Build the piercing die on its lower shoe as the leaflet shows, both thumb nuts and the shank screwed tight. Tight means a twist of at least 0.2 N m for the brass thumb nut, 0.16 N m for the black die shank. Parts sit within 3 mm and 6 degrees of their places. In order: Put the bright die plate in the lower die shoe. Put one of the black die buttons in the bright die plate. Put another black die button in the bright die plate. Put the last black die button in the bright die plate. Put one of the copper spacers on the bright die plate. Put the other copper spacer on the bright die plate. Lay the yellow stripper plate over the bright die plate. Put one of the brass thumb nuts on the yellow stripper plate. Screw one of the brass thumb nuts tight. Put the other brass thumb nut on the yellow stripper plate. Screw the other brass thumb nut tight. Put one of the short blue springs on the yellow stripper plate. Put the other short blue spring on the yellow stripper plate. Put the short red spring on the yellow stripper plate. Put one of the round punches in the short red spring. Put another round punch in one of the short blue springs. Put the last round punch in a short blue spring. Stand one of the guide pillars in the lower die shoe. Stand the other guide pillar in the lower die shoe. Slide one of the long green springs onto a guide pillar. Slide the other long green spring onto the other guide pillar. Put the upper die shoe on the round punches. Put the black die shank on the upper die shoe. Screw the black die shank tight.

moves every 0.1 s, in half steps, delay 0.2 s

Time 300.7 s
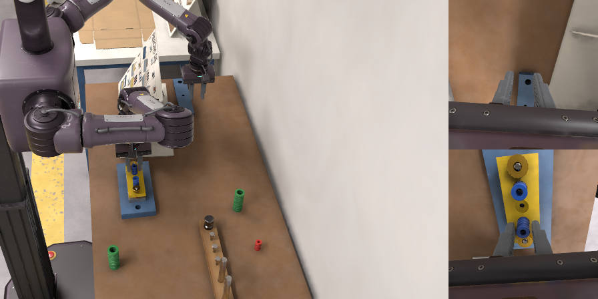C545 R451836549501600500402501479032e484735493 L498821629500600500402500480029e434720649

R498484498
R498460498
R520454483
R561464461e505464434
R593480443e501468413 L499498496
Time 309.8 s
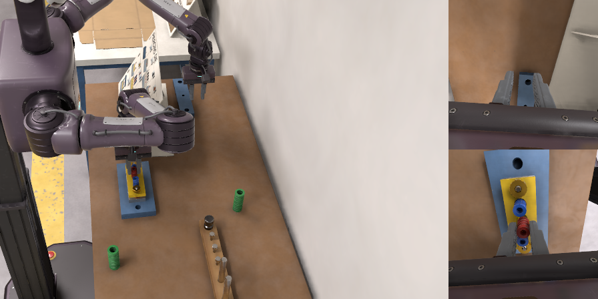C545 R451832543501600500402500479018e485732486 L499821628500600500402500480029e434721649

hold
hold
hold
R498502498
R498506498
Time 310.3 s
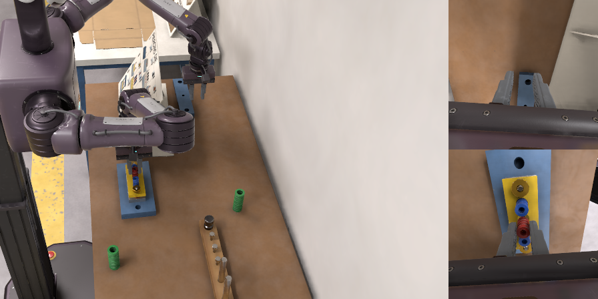C545 R452832543501600500402500479018e485732486 L499821628500600500402500480029e434721649

R498508498
R498508498
R498508498
R496506497
hold
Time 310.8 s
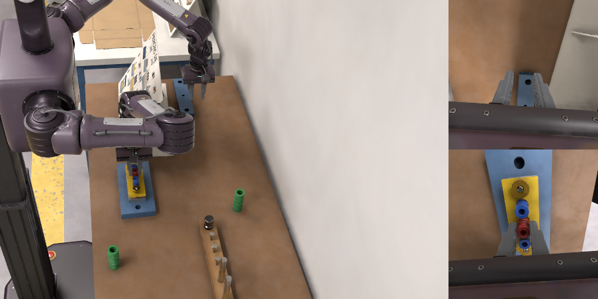C545 R452834543501600500402500479018e485733486 L499821629500600500402500480029e434721649

R498502498
R498504498
R498504498
R498504498
R498504498
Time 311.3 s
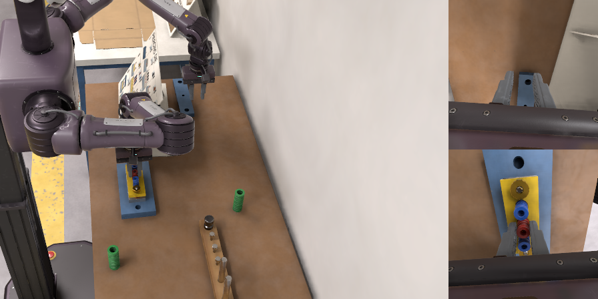C545 R452836543500600500402500479018e485734486 L499821629500600500402500480029e434721649

hold
hold
R498500498500500500514
hold
hold
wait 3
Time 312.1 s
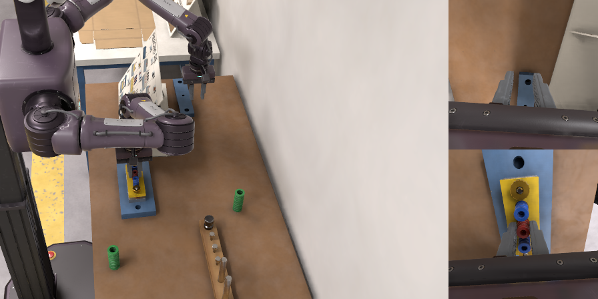C545 R452837543500600500402500479019e485734486 L499821629500600500402500480029e434721649

R498492498
R498470498
R506452491
R536456462
R569472430e495462399
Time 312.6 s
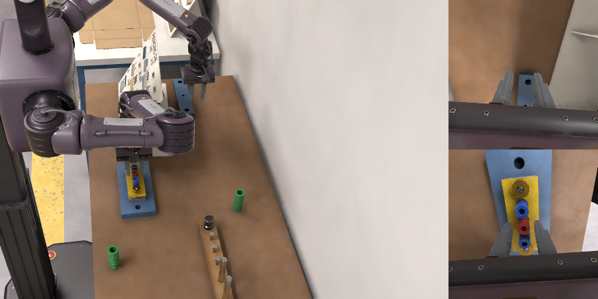C545 R452832543500600500402500479032e485733486 L499821629500600500402500480029e434721649

R586490413
R593504410
R593510410
R591510412
R591512412500498500500e468494433
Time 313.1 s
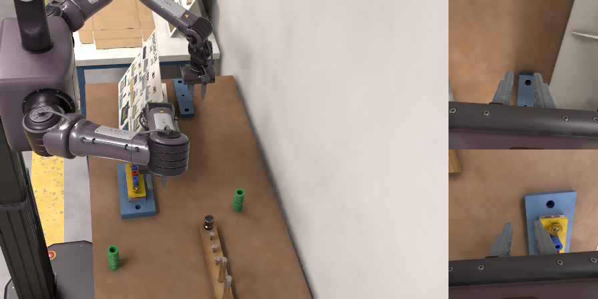C545 R474828523500600500402500479032e482725461 L499821628500600500402500480029e434720648

R591514412
R593514412
R593516412e481522464
R589518411
R581518418
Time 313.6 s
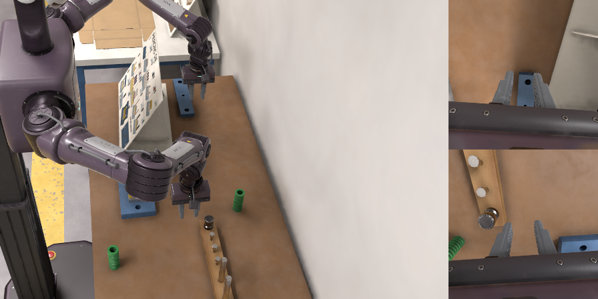C545 R500832499500600500402500478032e474725442 L498821628500600500402500480029e433721649

R565512439
R543506459
R518502481
R503500494
hold
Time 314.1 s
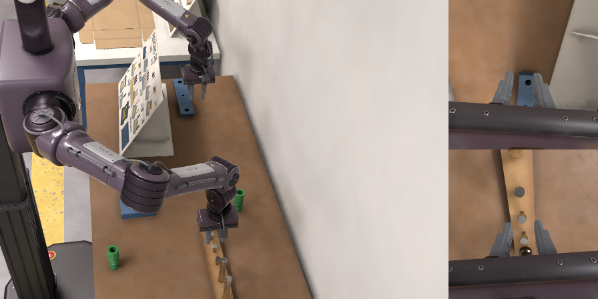C545 R519836482500600500402500478032e471729438 L499821628500600500402500480029e434721649

hold
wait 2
R497498504
hold
R496498501
hold
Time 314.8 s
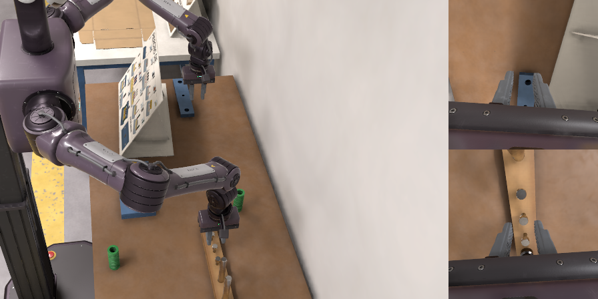C545 R519836482500600500402500478032e472729438 L499821628500600500402500480029e434721649

hold
R498500500
R498506500
R498516500
R498526500
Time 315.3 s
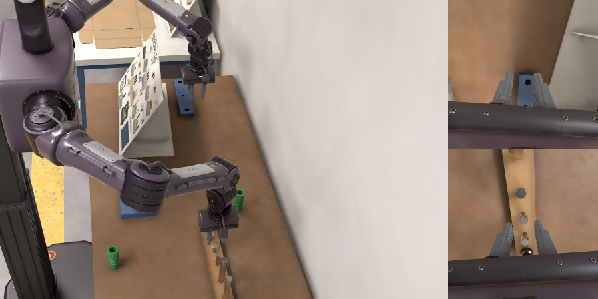C545 R519837482500600500402500478032e472729438 L499821628500600500402500480029e434721649

R498530498
R498524498
R496514499
R496506499
hold
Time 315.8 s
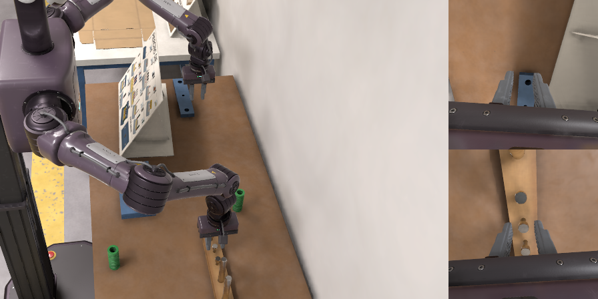C545 R519844482500600500402500478032e473732439 L499821628500600500402500480029e434721649

hold
hold
R498498500500500500468
hold
hold
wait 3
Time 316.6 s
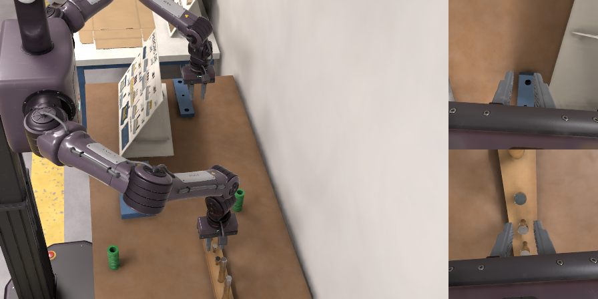C545 R519844481500600500402500478023e473732439 L499821628500600500402500480029e433721649

R498494500
R498486500
R498472502e502482502
R496458501
R483450515
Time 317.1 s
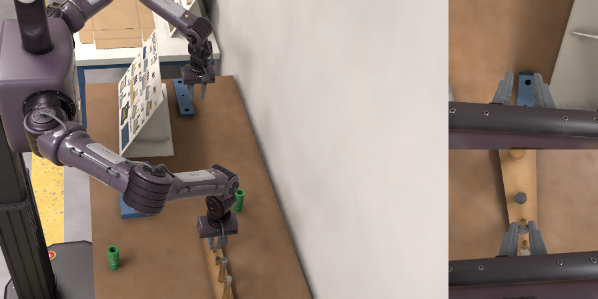C545 R519843481500600500402500478015e473732439 L499821628500600500402500480029e434721649

R455448540
R433450562
R421460572
R416470575e513488519
R416474577e520488532
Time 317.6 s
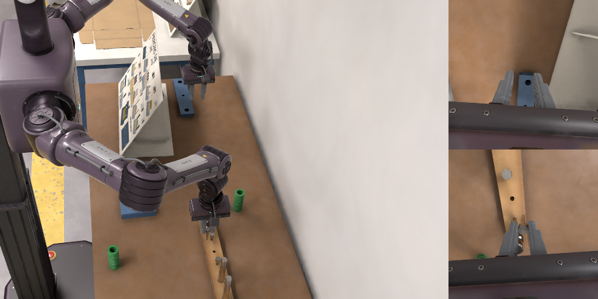C545 R508829492501600500402501479015e471726437 L499821628500600500402500480029e433721649

R416476577e525492541
R416478577e528496546
R416480577e530496555
R414482577e532496567
R413482579e532498578
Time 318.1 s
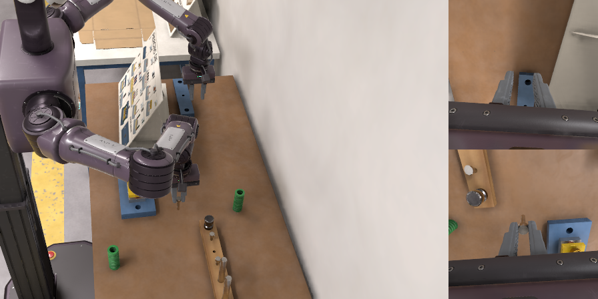C545 R487823511500600500402500478015e475723445 L499821628500600500402500480029e434721649

R415484579e529496589
R416486575500502500500e523480600
R419490572e514478607
R431494560
R448500545
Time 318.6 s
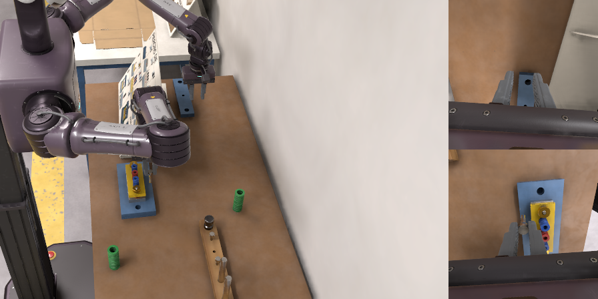C545 R464819533500600500402500479015e483721469 L499821628500600500402500480029e434721649

R469502524
hold
R498500498502500500500
hold
hold
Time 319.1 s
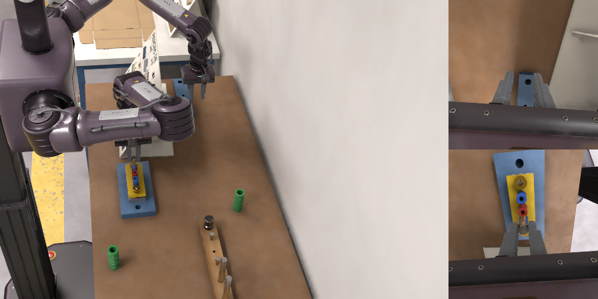C545 R452818543500600500402500479015e484721484 L498821629500600500402500480029e434721649

hold
hold
hold
R499498494
hold
